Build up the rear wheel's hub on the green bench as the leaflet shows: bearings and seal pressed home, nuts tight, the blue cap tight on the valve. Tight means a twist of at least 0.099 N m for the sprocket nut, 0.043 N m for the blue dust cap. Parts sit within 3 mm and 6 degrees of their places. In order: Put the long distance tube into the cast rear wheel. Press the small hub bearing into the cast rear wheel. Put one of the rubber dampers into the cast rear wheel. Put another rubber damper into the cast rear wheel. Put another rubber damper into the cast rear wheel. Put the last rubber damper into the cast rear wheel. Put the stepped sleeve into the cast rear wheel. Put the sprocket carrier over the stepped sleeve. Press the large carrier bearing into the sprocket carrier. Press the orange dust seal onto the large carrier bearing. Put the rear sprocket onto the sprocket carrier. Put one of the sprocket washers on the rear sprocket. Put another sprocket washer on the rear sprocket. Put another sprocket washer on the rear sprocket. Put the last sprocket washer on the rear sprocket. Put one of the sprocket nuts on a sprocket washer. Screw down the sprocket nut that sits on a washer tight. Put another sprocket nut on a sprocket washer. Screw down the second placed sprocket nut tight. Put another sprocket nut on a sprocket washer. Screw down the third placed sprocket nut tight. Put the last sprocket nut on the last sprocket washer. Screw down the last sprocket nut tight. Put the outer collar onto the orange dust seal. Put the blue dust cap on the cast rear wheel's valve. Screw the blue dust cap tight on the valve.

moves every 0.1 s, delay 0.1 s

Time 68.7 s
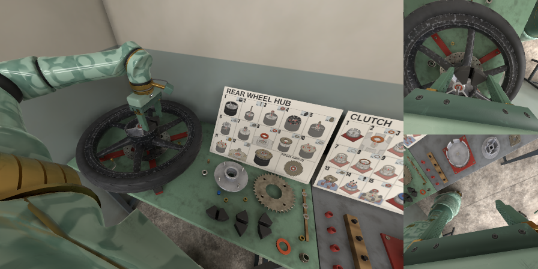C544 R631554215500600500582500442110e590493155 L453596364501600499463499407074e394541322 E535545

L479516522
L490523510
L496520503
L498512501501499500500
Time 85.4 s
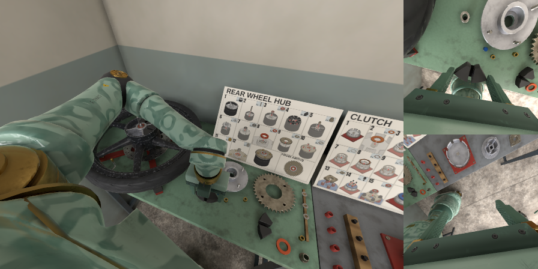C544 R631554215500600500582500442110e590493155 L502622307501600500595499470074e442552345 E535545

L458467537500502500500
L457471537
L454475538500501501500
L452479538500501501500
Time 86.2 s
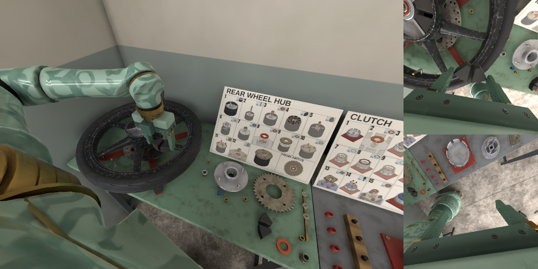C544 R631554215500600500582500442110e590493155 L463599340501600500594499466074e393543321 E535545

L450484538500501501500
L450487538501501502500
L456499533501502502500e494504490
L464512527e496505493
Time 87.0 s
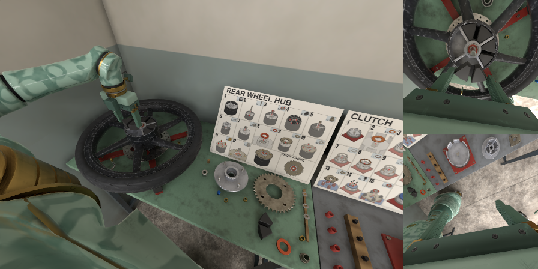C544 R631554215500600500582500442110e590493155 L432601365500600500593500464074e384546310 E535545

L499506500500500500500
hold
hold
hold
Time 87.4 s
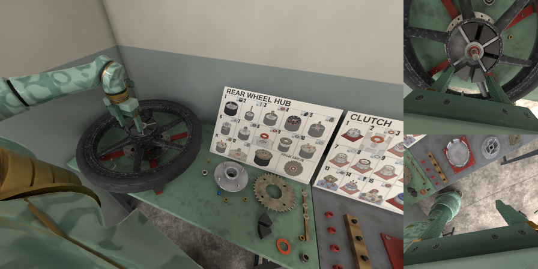C544 R631555215500600500582500442110e590493155 L431605365500600500593500463074e384547310 E535545

hold
L499504501500501500500
L498509502
L498511502
L499510500
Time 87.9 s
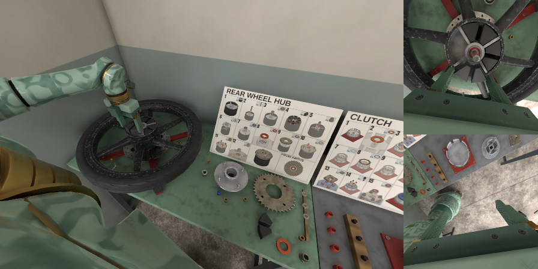C544 R631555215500600500582500442110e590493155 L431607366500600500593500462074e384547310 E535545

L500509499
L500508499
L500505500
hold
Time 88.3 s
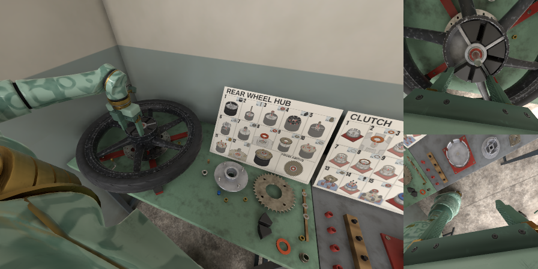C544 R631555215500600500582500442110e590493155 L431612366500600500593500462074e384547311 E535545

hold
hold
L500499499500500500510
hold
hold
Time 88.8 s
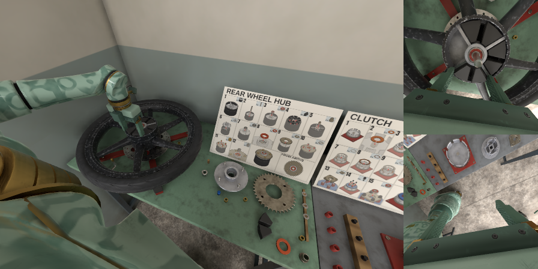C544 R631555215500600500582500442110e590493155 L431612366500600500593500462084e385547311 E535545

hold
L500497500
L500491500
L502480499500502500500
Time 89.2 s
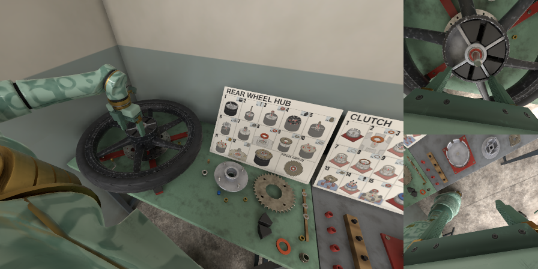C544 R631555215500600500582500442110e590493155 L431611366500600500593500462084e385547311 E535545

L505468496500506500500
L514465491499512500500
L526470484498518501500
L538483477498520501500
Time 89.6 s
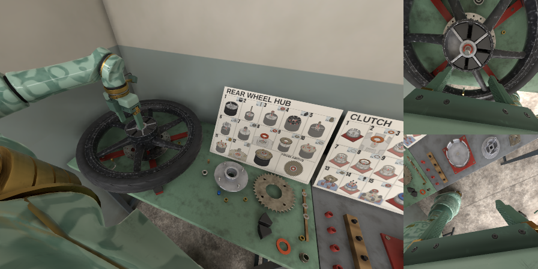C544 R631554215500600500582500442110e590493155 L435598363500600500587500450084e384546311 E535545

L545501472499516501500
L548512469499514501500
L549516468498515500500
L550517468498516500500
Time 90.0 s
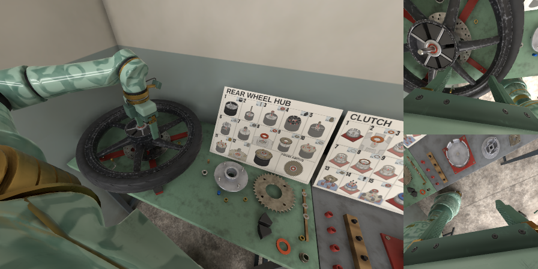C544 R631555215500600500582500442110e590493155 L455599351497600499572501430084e390544318 E535545

L550516468499516500500e533493531
L549516468499516500500e538492531
L548516468499517500500e546494531
L549517468499517500500
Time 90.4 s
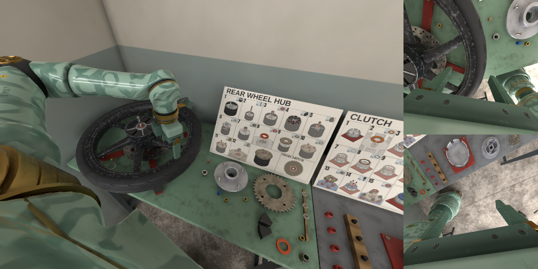C544 R631555215500600500582500442110e590493155 L476606337495600498552501415084e404541331 E535545

L549516468499516500500
L549516468499516500500
L549517468499517500500
L548517468499517500500
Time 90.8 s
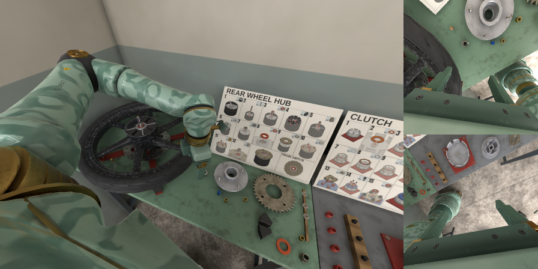C544 R631554215500600500582500442110e590493155 L497613323493600499529501404084e430542343 E535545

L549517468499517500500
L550516469499517500500
L550516468500517500500
L549517468500517500500
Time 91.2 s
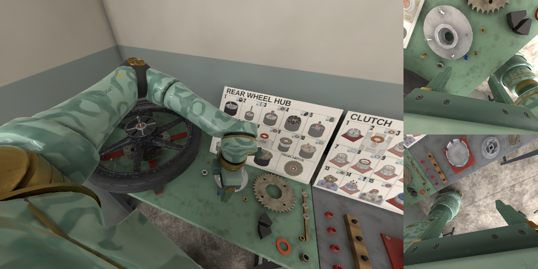C544 R631554215500600500582500442110e590493155 L518620309491600500504500400084e459546345 E535545

L549517469500517500500
L547516470500516500500
L543515472500514500500
L537514477500511499500
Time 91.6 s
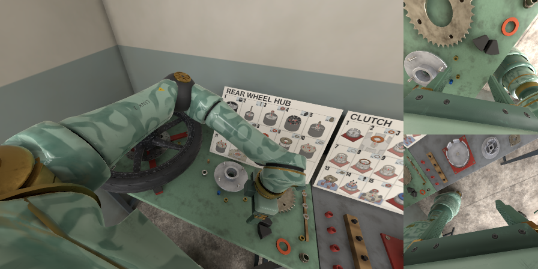C544 R631554215500600500582500442110e590493155 L539627296489599502479500402084e485551336 E535545

L529514482500510499500
L519513487500508499500
L510510493500505499500
L504507497
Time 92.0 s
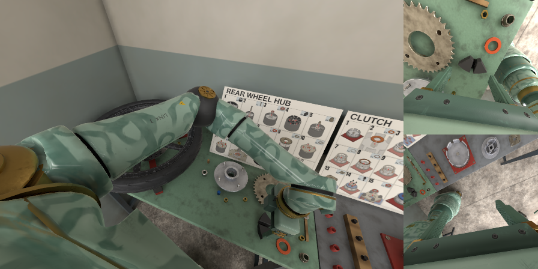C544 R631554215500600500582500442110e590493155 L550633289490599503467500406084e499555327 E535545

hold
hold
hold
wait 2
L499504499499501497500
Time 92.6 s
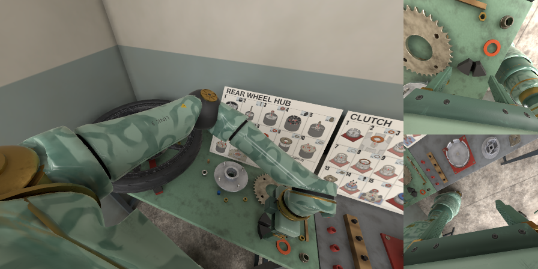C544 R631554215500600500582500442110e590493155 L551634288490599503466500406084e500556326 E535545

L497508498498502493500
L497510498497502493500
L497511499498501495500
L499511500
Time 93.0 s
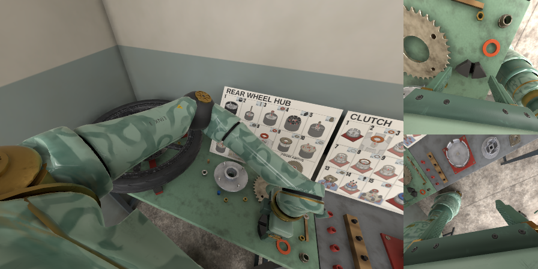C544 R631554215500600500582500442110e590493155 L550637288498600501464500407084e496559328 E535545

L499509499
L500505499
L500502500500500500486
hold
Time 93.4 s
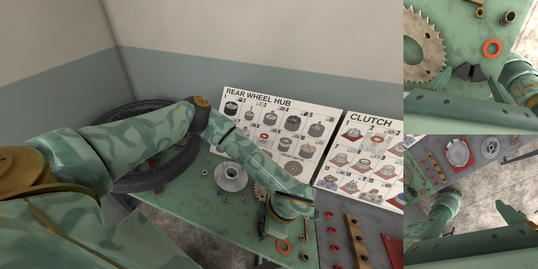C544 R631554215500600500582500442110e590493155 L550641288500600500463500407084e495562328 E535545

hold
hold
L499498500
L499493500
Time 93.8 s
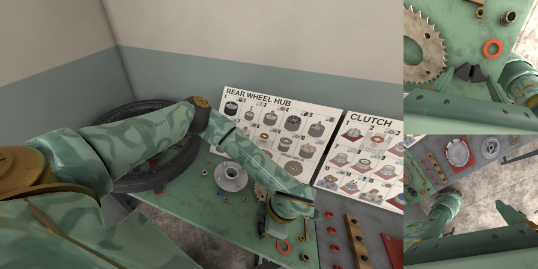C544 R631554215500600500582500442110e590493155 L550641288500600500463500407074e495562328 E535545

L499487501500500500494
L492480506
L482475512
L471472521
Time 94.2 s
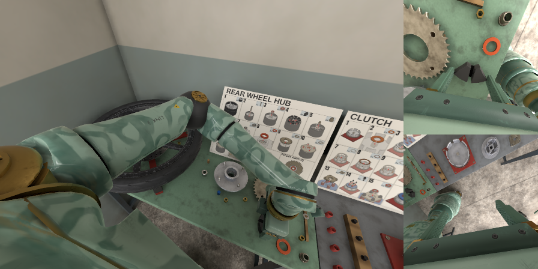C544 R631555215500600500582500442110e590493155 L548636289500600500463500407074e493558330 E535545

L461472528
L456474532
L454476533
L453478534
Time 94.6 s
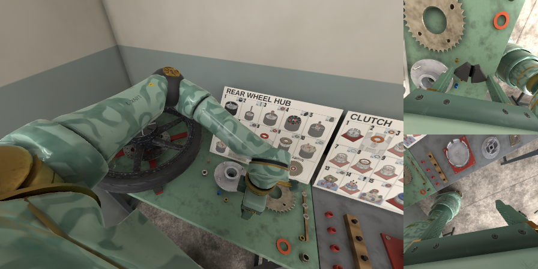C544 R631554215500600500582500442110e590493155 L533624300501600500463501407074e476548341 E535545

L453479534
L453480534
L452481535
L451482535
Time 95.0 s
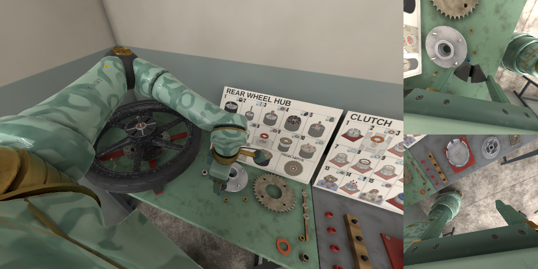C544 R631554215500600500582500442110e590493155 L512615316501600500463501407074e449540345 E535545

L451482535
L452482535
L452481535
L452482535
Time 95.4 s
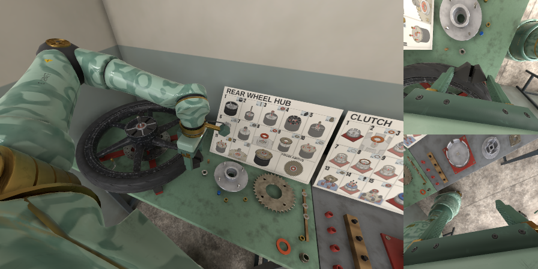C544 R631554215500600500582500442110e590493155 L492607331500600500463500407074e421536340 E535545

L452482535
L452482535500500501500
L452482535
L452482535
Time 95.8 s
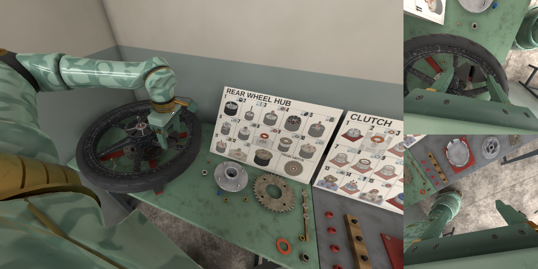C544 R631554215500600500582500442110e590493155 L471599346501600500463500407074e401538328 E535545

L451482535
L451484535
L450486536
L450491536
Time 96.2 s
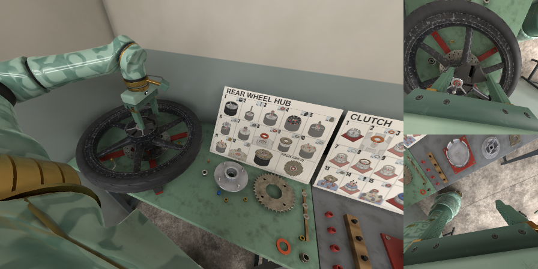C544 R631554215500600500582500442110e590493155 L450591362501600500463500407074e391542319 E535545

L451498535
L459514529
L469528521
L480532513
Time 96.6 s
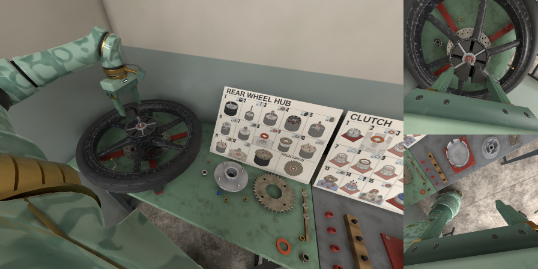C544 R631554215500600500582500442110e590493155 L431591376501600499463500407074e389544317 E535545

L489529507
L494522503
L497513502
hold
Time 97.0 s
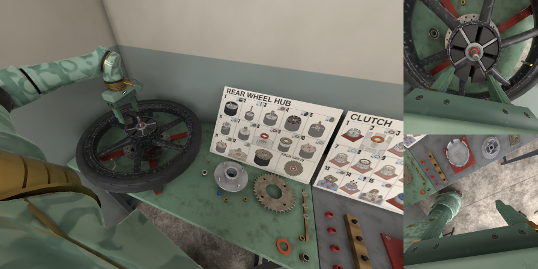C544 R631554215500600500582500442110e590493155 L425604380500600500463500407074e389545317 E535545

L499501500
L500500499
hold
hold
hold
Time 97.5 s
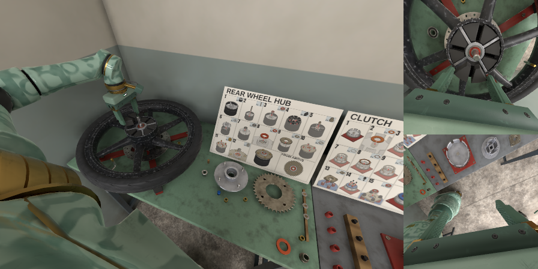C544 R631554215500600500582500442110e590493155 L425605380500600500463500407074e389545317 E535545

L501504500
L502508500
L501510500
L500510500
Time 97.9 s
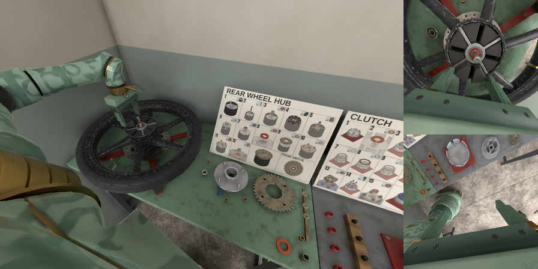C544 R631554215500600500582500442110e590493155 L425608380500600500463500407074e390545318 E535545

L500509500
L500508499
L500505499
hold
